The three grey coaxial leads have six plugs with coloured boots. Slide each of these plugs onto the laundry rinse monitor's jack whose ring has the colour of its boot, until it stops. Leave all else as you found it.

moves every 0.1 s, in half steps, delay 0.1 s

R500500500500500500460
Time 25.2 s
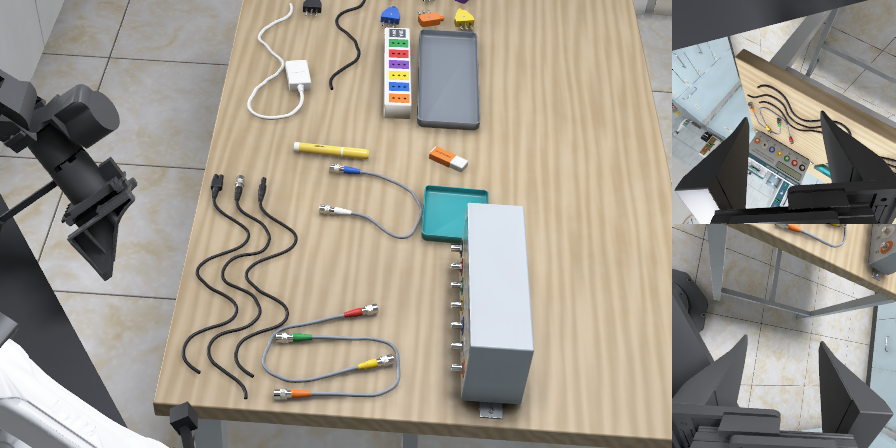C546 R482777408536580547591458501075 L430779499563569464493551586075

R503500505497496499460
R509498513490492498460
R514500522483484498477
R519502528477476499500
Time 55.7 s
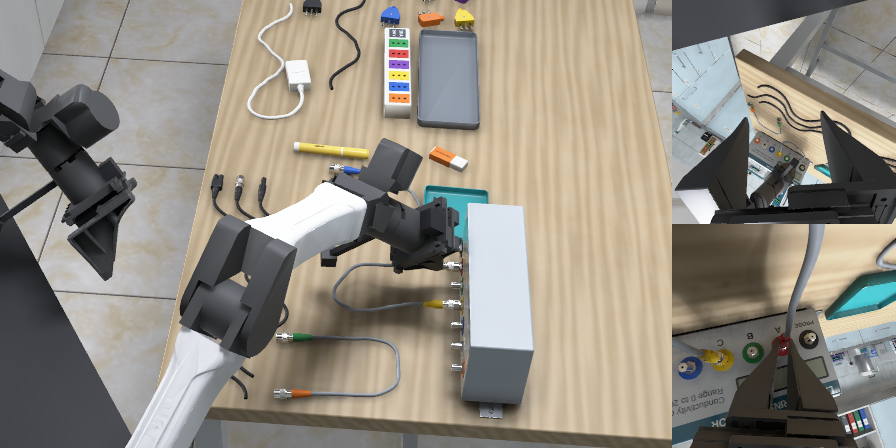C546 R541788516577560522504461592010 L430779499563569464493551586075

R498508501499498503500
R504506498
hold
hold
R503506501500498500516
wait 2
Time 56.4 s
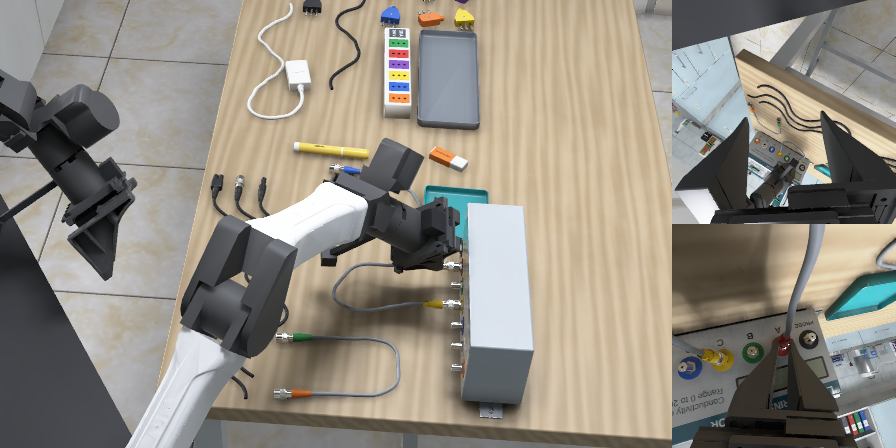C546 R541787516577560522504461592026 L430779499563569464493551586075

R501512497499500503500
R497496490498498501500
R491470480497496499500
R484456465492482498500
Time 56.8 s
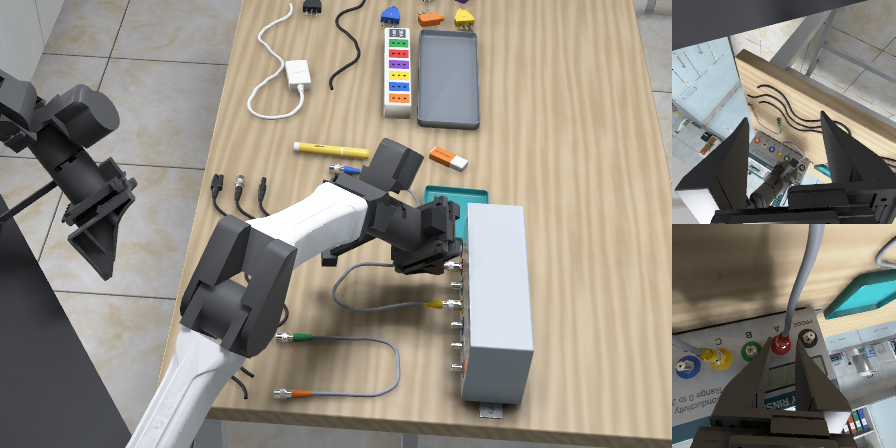C546 R541786515577560522503462593026 L430779499563569464493551586075

R481454456488460495500
R479464448486440494500
R476472442483430493500
R474482439480424492500
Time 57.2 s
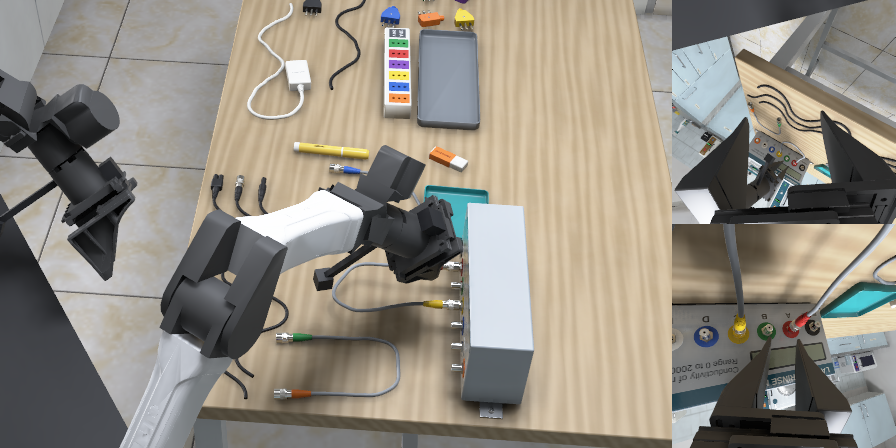C546 R537780505568561541470472591026 L430779499563569464493551586075

R473490440477422492500
R474498437476422493500
R474502437477422490500
R475504436477424487500
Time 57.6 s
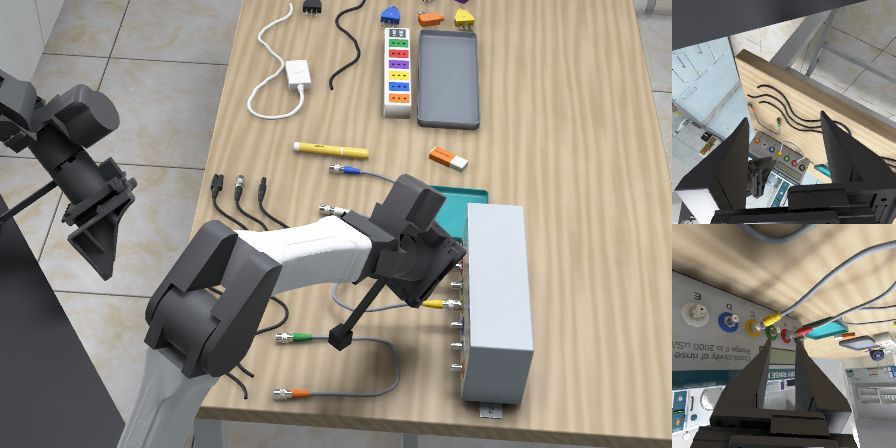C546 R532780494544567560427488567026 L430779499563569464493551586075

R478506437479424486500
R478508437481424485500
R478510437483424484500
R481528447486438487500
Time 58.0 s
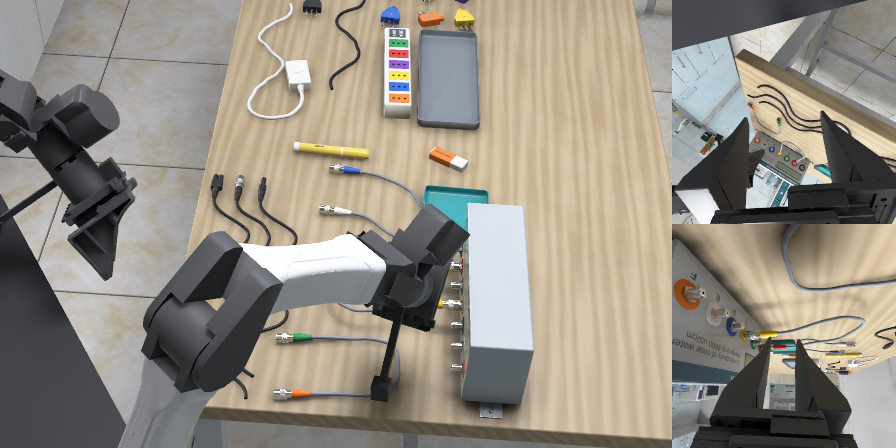C546 R528782482519572566403503525026 L430779499563569464493551586075

R490556464491456491500
R496568480495476496500
R499560489
R499540494
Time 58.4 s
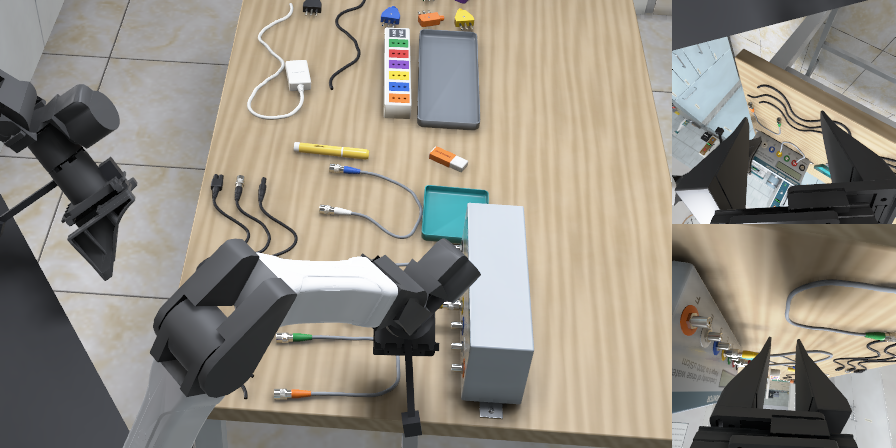C546 R527792477509574566400508504026 L430779499563569464493551586075

hold
hold
R498508496
hold
R502512499499498503497
